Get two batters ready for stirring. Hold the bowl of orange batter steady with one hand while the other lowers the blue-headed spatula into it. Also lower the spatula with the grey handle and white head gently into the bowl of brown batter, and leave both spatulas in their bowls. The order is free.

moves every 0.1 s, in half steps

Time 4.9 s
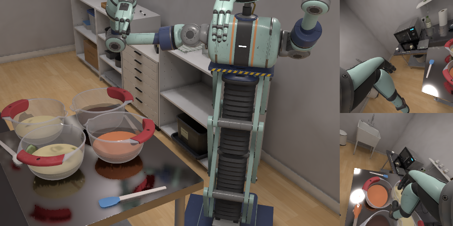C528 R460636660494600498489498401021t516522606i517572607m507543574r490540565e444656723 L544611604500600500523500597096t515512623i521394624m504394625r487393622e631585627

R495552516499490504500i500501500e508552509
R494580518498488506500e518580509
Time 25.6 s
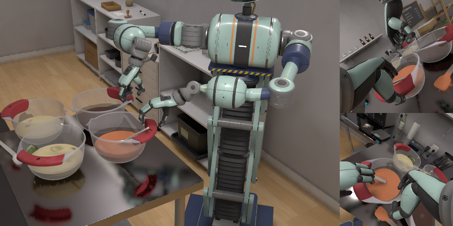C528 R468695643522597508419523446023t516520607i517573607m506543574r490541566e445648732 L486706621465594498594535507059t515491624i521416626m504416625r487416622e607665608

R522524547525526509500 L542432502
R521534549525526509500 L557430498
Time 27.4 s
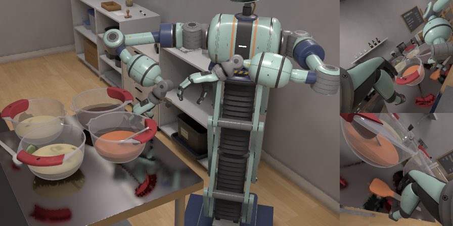C528 R473739664496598519403501475023t516520607i517573607m506543574r490541566e443655712 L522679614466594498594535507059t515490624i521416626m504416625r487416622e642648599

hold
hold
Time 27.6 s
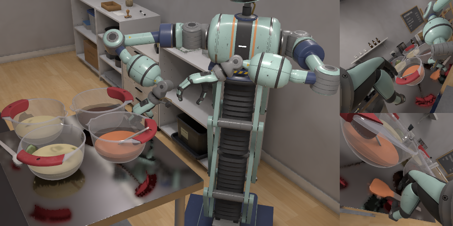C528 R473739664496598519403501475023t516520607i517573607m506543574r490541566e443655712 L522679614466594498594534507059t515490624i521416626m504416625r487416622e642649599

hold
R486508512500492500500
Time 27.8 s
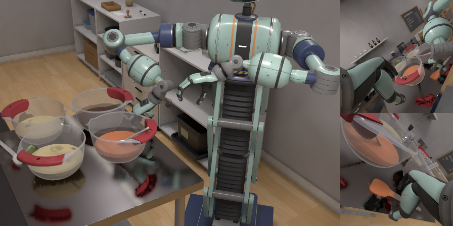C528 R473739664496598519403501475023t516520607i517573607m506543574r490541566e443655712 L522679614466594498594535507059t515490624i521416626m504416625r487416622e642649599

R471518521502486501500
R469524527502486501500
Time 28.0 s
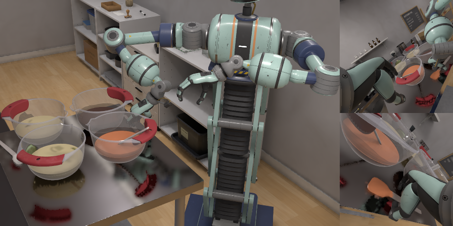C528 R470740666495598520405501470023t516520607i517573607m506543574r490541566e443655716 L522679614466594498594535507059t515490624i521416626m504416625r487416622e642649599

R473526525499488502500
R481526518499492502500
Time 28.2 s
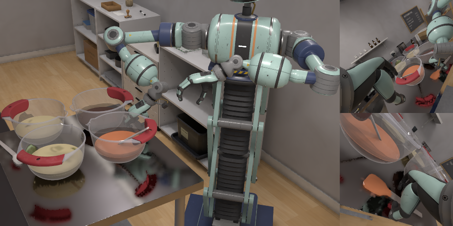C528 R467743668494598519406501466023t516520607i517573607m506543574r490541566e443655721 L522679614466594498594534507059t515490624i521416626m504416625r487416622e642649599

R490524513500494500500
R497520508
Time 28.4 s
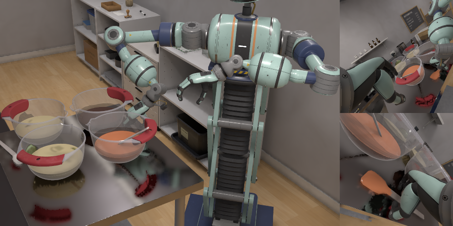C528 R466746669493598519407501464023t516520607i517573607m506543574r490541566e444655722 L522679614466594498594535507059t515490624i521416626m504416625r487416622e642649599

R498516503
hold
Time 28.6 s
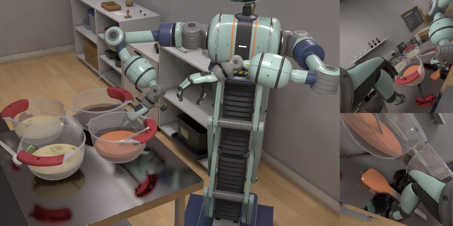C528 R466748669493598519407501463023t516520607i517573607m506543574r490541566e443655721 L522679614466594498594535507059t515490624i521416626m504416625r487416622e642649599

hold
R502502504t501502500i500499501
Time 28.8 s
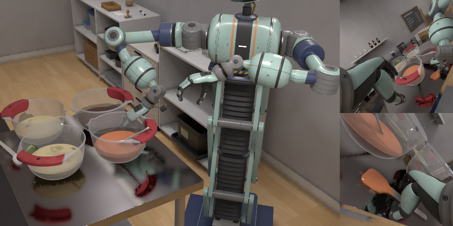C528 R466748669493598519407501463023t516520606i517573607m506543574r490541566e443655721 L522679614466594498594535507059t515490624i521416626m504416625r487416622e642649599

Rt501505500i500496501
hold
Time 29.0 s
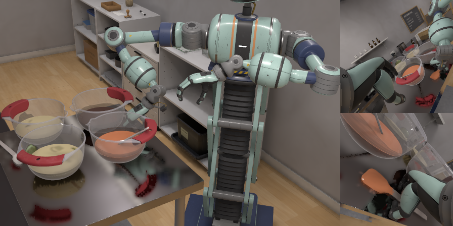C528 R466748669493598519407500463020t517522606i517572607m506543574r490541566e443655721 L522679614466594498594535507059t515490624i521416626m504416625r487416622e642649599

Rt500504500i500496501
Rt500502500i500496501
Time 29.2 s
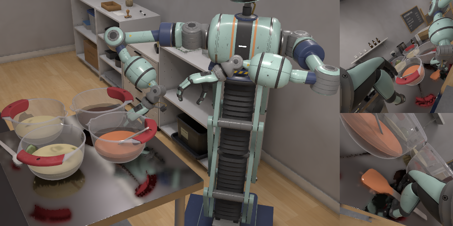C528 R466748669493598519407500463016t517525606i517569607m506543574r490541566e443655721 L522679614466594498594535507059t515490624i521416626m504416625r487416622e642649599

Ri500496501
Rt500502500i500496501
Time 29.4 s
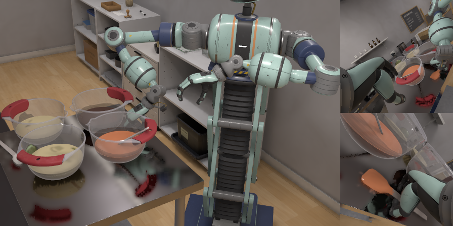C528 R466748669493598519407500463014t517526607i517567607m506543574r490541566e443655721 L522679614466594498594535507059t515490624i521416626m504416625r487416622e642649599

Rt500503500i500496501
Rt500503500i500496501
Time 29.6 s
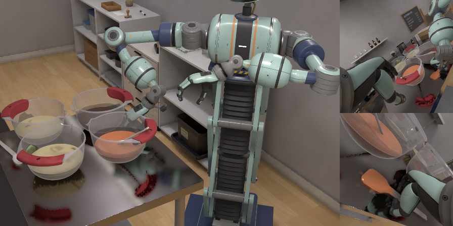C528 R466748669493598519407500463011t517528607i518565607m506543574r490541566e443655721 L522679614466594498594535507059t515490624i521416626m504416625r487416622e642649599

Rt501503500i501496501
Rt501503500i501496501
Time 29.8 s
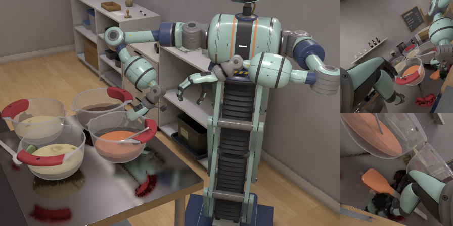C528 R466748669493598519407500464009t517529607i518563607m506543574r490541566e443655721 L522679614466594498594535507059t515490624i521416626m504416625r487416622e642649599

Rt500499499i500499500
Rt500502498i500497498m500500499r500500499
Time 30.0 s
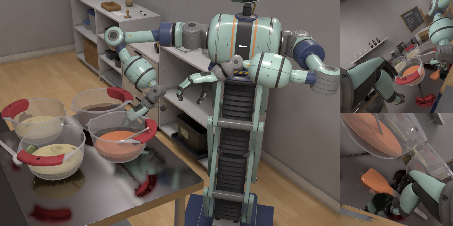C528 R466748669493598519407500464008t517530607i518562608m506543574r490541566e443655721 L522679614466594498594535507059t515490624i521416626m504416625r487416622e642649599

Rt501506497i501494497m500500497r500500497
Rt501509497i501493497
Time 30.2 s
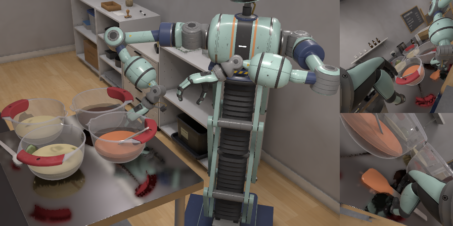C528 R466748669493598519407500463007t518530606i518561607m506543573r490541565e443655721 L522679614466594498594535507059t515490624i521416626m504416625r487416622e642649599

Rm500500497r500500497
Rt501509497i502491497m500500497r500500497
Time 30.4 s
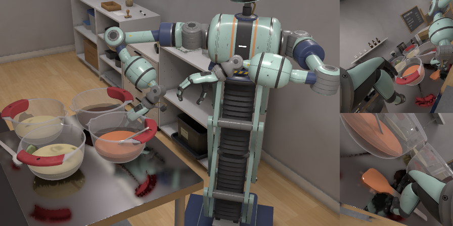C528 R466748669493598519407500463007t518531606i518562607m506543571r490541563e443655721 L522679614466594498594535507059t515490624i521416626m504416625r487416622e642649599

Rm500500497
Rm500500497r500500497
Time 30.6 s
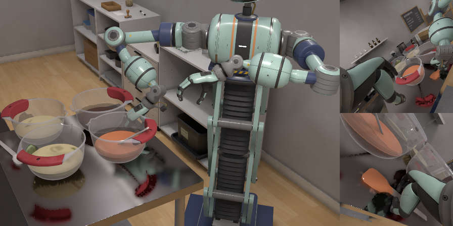C528 R466748670493598519407500463007t518531606i519562607m506543569r490541561e444655721 L522679614466594498594535507059t515490624i521416626m504416625r487416622e642649599

R500502503
R504494505t500508496m500500497r500501497
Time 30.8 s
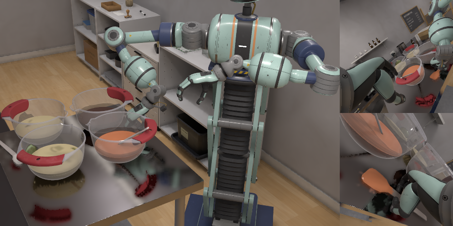C528 R466748670493598519407500464007t518531607i519561608m506543567r490541559e443655721 L522679614466594498594535507059t515490624i521416626m504416625r487416622e642649599

R508486506504500498500
R516478502505502496500t500507497i500492496m500500497r500501498
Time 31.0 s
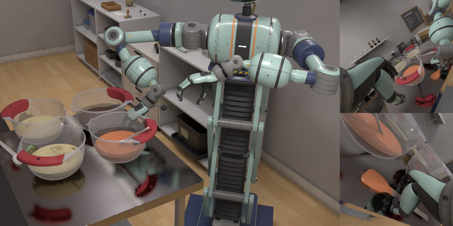C528 R466747670494598520407502463006t518531606i519562608m506543565r490542557e444655722 L522679614466594498594534507059t515490624i521416626m504416625r487416622e642649599

R525472497508502493500t500504498i500494497m500501498r500501498
R536468492511502489500t500503498i500495497r500501499
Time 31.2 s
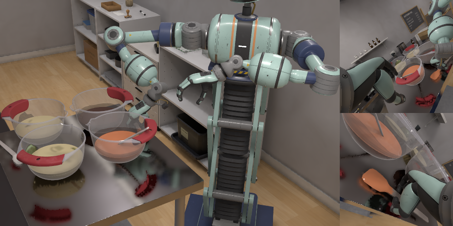C528 R469744669496597523407505464007t518531607i518562608m506544564r490542556e443655721 L522679614466594498594534507059t515490624i521416626m504416625r487416622e642649599

R543464490517504485500
R549452489520504480500
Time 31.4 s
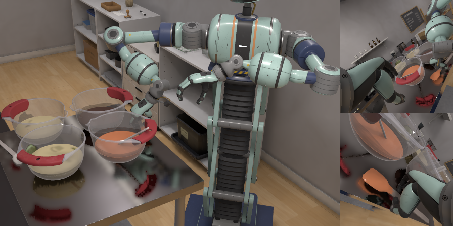C528 R474740668502596528407512466007t518531607i518562608m506544563r490543556e443654718 L522679614466594498594535507059t515490624i521416626m504416625r487416622e642649599

R547438491522502474500
R532420497521500473500t500504498i501494497
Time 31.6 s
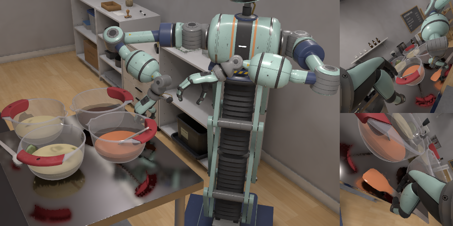C528 R479733667511593536408523469007t518531607i518562608m506544563r490543556e443653715 L522679614466594498594534507059t515490624i521416626m504416625r487416622e642649599

R512408504518498476500t500505497i502493496
R489404514513496480500t500506497i502492496
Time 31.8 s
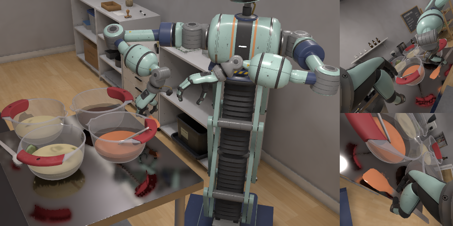C528 R481723667518589542410533470007t518531607i518562608m506544563r490543556e443651719 L522679614466594498594535507059t515490624i521416626m504416625r487416622e642649599

R469408521509494485500t500507496i502491495
R451412525504492488500t500508496i501490495
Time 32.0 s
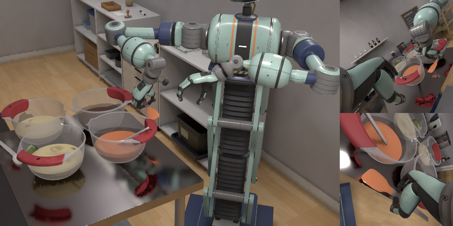C528 R478713669523586545413539469007t518531607i519562608m506544563r490543556e444649726 L522679614466594498594535507059t515490624i521416626m504416625r487416622e642649599

R439420527502492491500
R430428529499490494500e513508548
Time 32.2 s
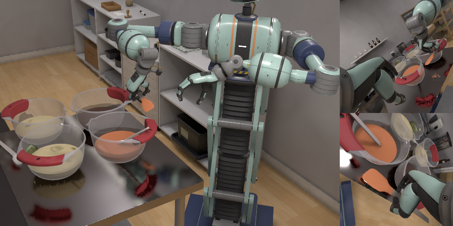C528 R472704671524585546416542467007t518531607i518562608m506544563r490543556e446649736 L522679614466594498594535507059t515490624i521416626m504416625r487416622e642649599

R427438530497490498500e514514541 Le498494499
R418446531494488501500e513514535
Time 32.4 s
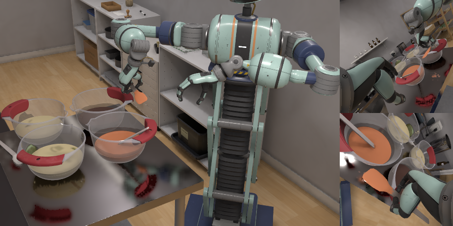C528 R464698674524586546418543463007t518531607i518562608m506544563r490543556e449651744 L522680614466594498594534507059t515490624i521416626m504416625r487416622e642648599

R414456530495488504500e511498526
R410474532497488508500e509484522
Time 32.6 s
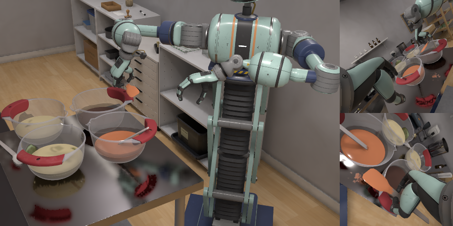C528 R454693677521587545419541458007t518531607i518562608m506544563r490543556e451652750 L522679614466594498594534507059t515490624i521416626m504416625r487416622e642647599

R408488531499488512500e506478512
R409512526502488514500
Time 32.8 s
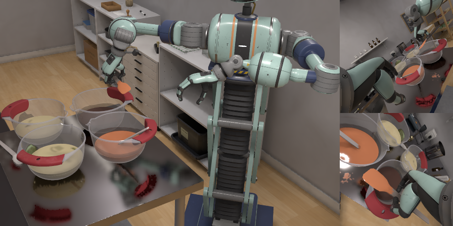C528 R444691680516588545419538455007t518531607i518562608m506544563r490543556e454651755 L522679614466594498594534507059t515490624i521416626m504416625r487416622e642647599

R415534523507490518500
R427560517513492523500
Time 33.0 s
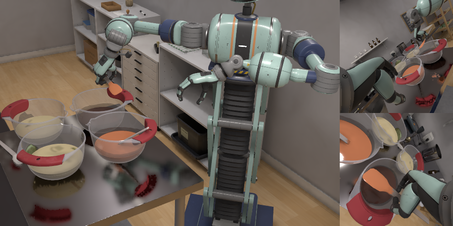C528 R434695682509588547419534452007t518531607i518562608m506544563r490543556e455649757 L522679614466594498594535507059t515490624i521416626m504416625r487416622e642647599

R443576512517496523500
R461578505520498523500
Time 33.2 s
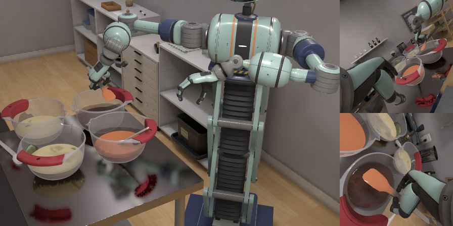C528 R427702684501585553417530453007t518531607i518562608m506544563r490543556e454648756 L522679614466594498594535507059t515490624i521416626m504416625r487416622e642647599

R476568502520500520500
R492540501511500511500
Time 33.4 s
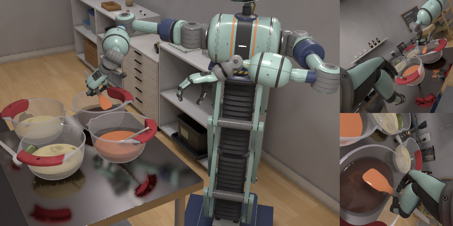C528 R423710684495580560415528455007t518531607i518562608m506544563r490543556e452647751 L522679614466594498594535507059t515490624i521416626m504416625r487416622e642647599

R500514503
Rt499506497i502491496m500501499
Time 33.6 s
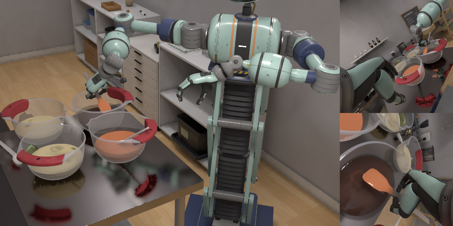C528 R423712684493579561415527456007t518531607i518562608m506544563r490543556e451647750 L522679614466594498594534507059t515490624i521416626m504416625r487416622e642647599

Rt498503498i501494497
R500502503500500503500t499502498i501495497
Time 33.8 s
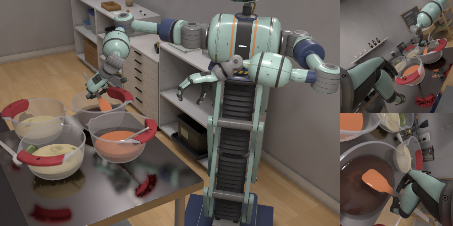C528 R423712684493579561415527455008t518531607i518562608m506545562r490543556e451647750 L522679614466594498594535507059t515490624i521416626m504416625r487416622e642647599

R501516496508496509500m500500501
R502532491515492514500
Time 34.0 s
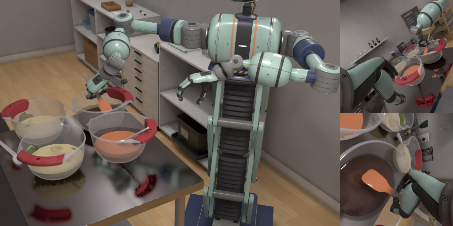C528 R423713684490577563414526455008t517531606i518562608m506545562r490543556e450647748 L522679614466594498594535507059t515490624i521416626m504416625r487416622e642647599

R502538491515492517500t499502499
R501538496512494514500
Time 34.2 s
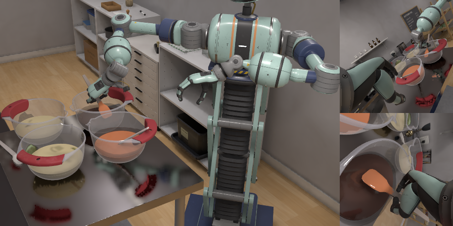C528 R423717683484573567414523454008t518531607i518562608m506545563r490543556e448647743 L522679614466594498594534507059t515490624i521416626m504416625r487416622e642647599

R500538500510496510500
R500538503507496508500
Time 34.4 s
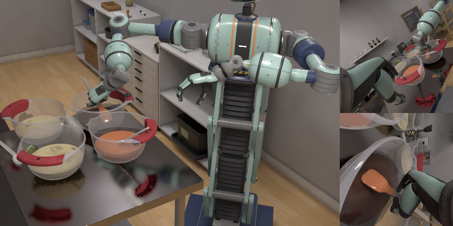C528 R423721682480569569414522453008t517531607i518562608m506545563r490543556e447648740 L522679614466594498594535507059t515490624i521416626m504416625r487416622e642647599

R502534501504496505500
R502528501502498504500
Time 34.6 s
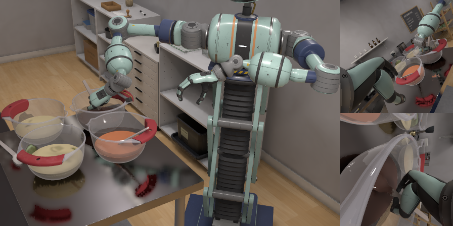C528 R423725682477568570414520452008t517531607i518562608m506545563r490543556e446648737 L522679614466594498594535507059t515490624i521416626m504416625r487416622e642647599

R502524501
R502518501502500501500
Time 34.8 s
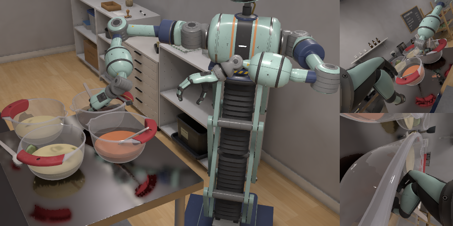C528 R423728682477567570414520452008t517531607i518562608m506545563r490543556e446649735 L522679614466594498594535507059t515490624i521416626m504416625r487416622e642647599

R500512503
R500508503
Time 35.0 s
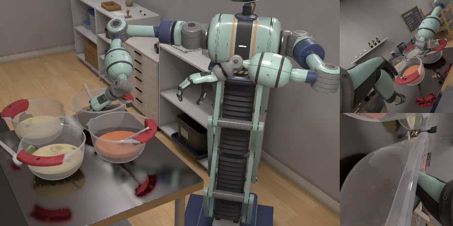C528 R423730682476566571414520453008t517531607i518562608m506545563r490543556e445649734 L522679614466594498594535507059t515490624i521416626m504416625r487416622e642647599

R500504503
hold
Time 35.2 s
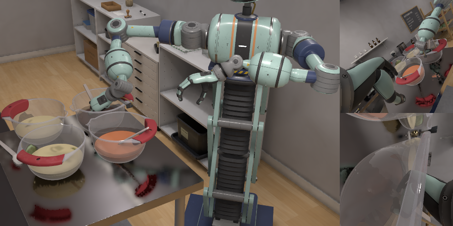C528 R423730682476566571414520453008t517531607i518562607m506545563r490543556e445649734 L522679614466594498594535507059t515490624i521416626m504416625r487416622e642647599

hold
Rt500501499i500497499
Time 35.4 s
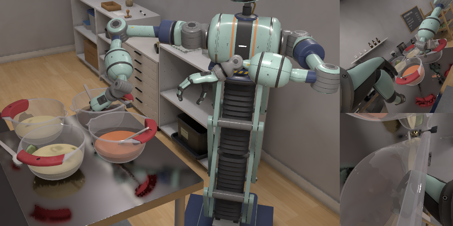C528 R423730682476567571414520453008t517531607i518561607m506545563r490543556e445649734 L522679614466594498594535507059t515490624i521416626m504416625r487416622e642647599

Rt500500499i500500501
Rt500499500i500501500
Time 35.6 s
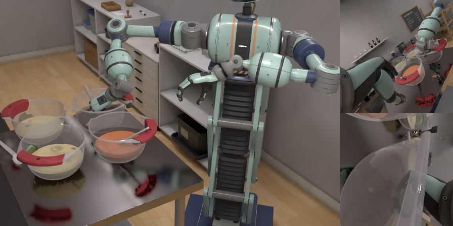C528 R423730682476567571414520453008t517531607i518562607m506545563r490543556e445649734 L522679614466594498594535507059t515490624i521416626m504416625r487416622e642647599

hold
Rt500498500i500502499
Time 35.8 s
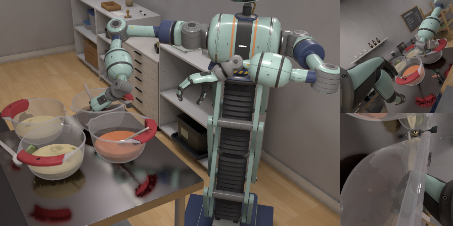C528 R423730682476567571414520453009t517530607i518562607m506545563r490543556e445649734 L522679614466594498594535507059t515490624i521416626m504416625r487416622e642647599

Rt500497500i499504500m500499503r500499503
R500500503t500495500i499506501m500499506r500498506
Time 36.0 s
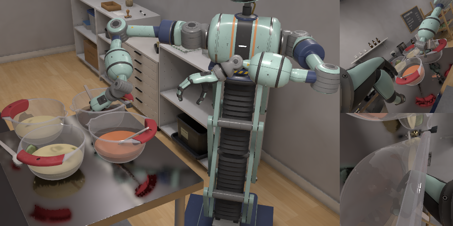C528 R423730682476567571414520453011t517528607i518564607m506545564r490542557e445649734 L522679614466594498594535507059t515490624i521416626m504416625r487416622e642647599

Rm500500506r500498506
Rm500500506r500499505
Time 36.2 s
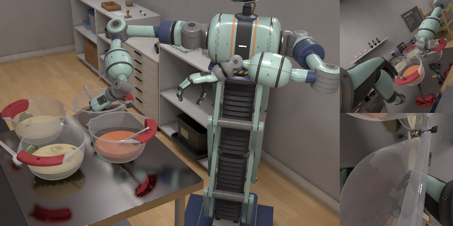C528 R423730682476567571414520453016t517525607i517568608m506544569r490541561e445649734 L522679614466594498594535507059t515490624i521416626m504416625r487416622e642647599

Ri500501500m500499505r500500504
R499492504r500500503
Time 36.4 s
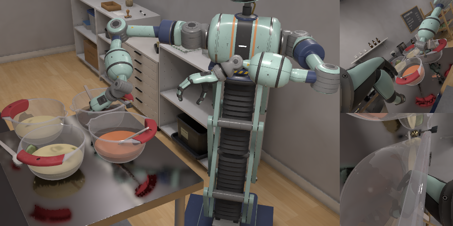C528 R423730682476567571414520453017t517524607i517569608m506544572r490540564e445649734 L522679614466594498594535507059t515490624i521416626m504416625r487416622e642647599

R499480504
R499464504m500500501
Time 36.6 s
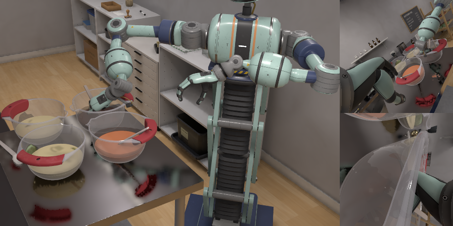C528 R423729682476567571414520453017t517524607i517569608m506543574r490540565e446649735 L522679614466594498594534507059t515490624i521416626m504416625r487416622e642647599

R499454504
R498442506
